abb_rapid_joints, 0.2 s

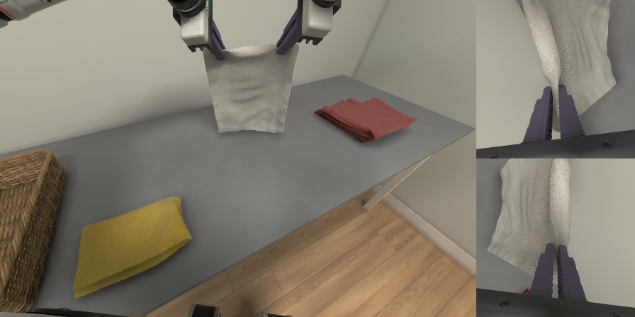R joints 119 20 -100 69 -90 59 -45, 698 -57 1114, 69 25 -68, 69 5 72, 7. L joints 115 28 -95 79 -100 65 -35, 687 110 1099, 72 -16 -68, -69 -5 -72, 10. Torso joints 263. Base. Head 6 46. Camera 150 8 1234, 69 7 -72, 10 -100 0
T_ROB_R: MoveAbsJ [118.7,20.5,-99.5,69.4,-89.9,59.2,-45.1], vmax, fine, tool0;
T_ROB_R: g_MoveTo 7.3;
T_ROB_L: MoveAbsJ [115.4,28.0,-94.5,78.7,-100.3,65.3,-35.1], vmax, fine, tool0;
T_ROB_L: g_MoveTo 10.0;
Set_torso [263.4];
Set_base [0.0,0.0,0.0];
Set_head [5.7,45.8];

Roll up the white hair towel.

T_ROB_R: MoveAbsJ [119.4,23.1,-99.8,75.6,-88.9,61.4,-41.9], vmax, fine, tool0;
T_ROB_R: g_MoveTo 6.7;
T_ROB_L: MoveAbsJ [116.2,30.2,-95.5,84.3,-98.5,67.0,-31.9], vmax, fine, tool0;
T_ROB_L: g_MoveTo 8.2;
